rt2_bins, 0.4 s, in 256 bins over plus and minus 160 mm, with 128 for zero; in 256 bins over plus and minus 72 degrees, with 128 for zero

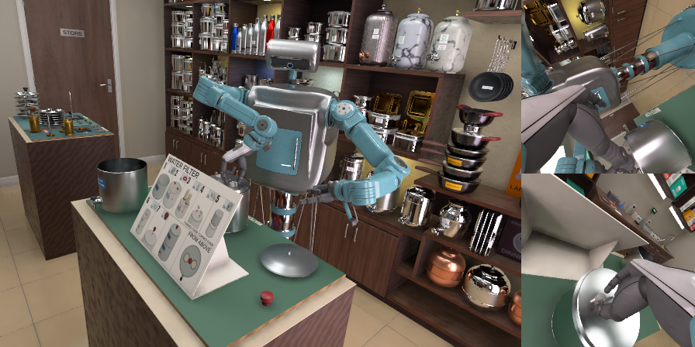R 442 -22 200, 0 1 -100, 54 -84 -1, 13, tips 15 27 125, 15 68 125, 6 43 74. L 392 239 195, 14 -92 -37, 99 14 3, 71, tips 16 12 123, 15 -105 124, 6 -44 74. Base. Camera 1392 563 632, -84 -42 -34, -47 88 7

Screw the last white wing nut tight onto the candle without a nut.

0 128 128 125 128 128 81 228 128 128 128 128 123 128 128 128 128 128 128 128 128 128 128 66 128 128 128 128 128 128 128 128 128 128 128 128
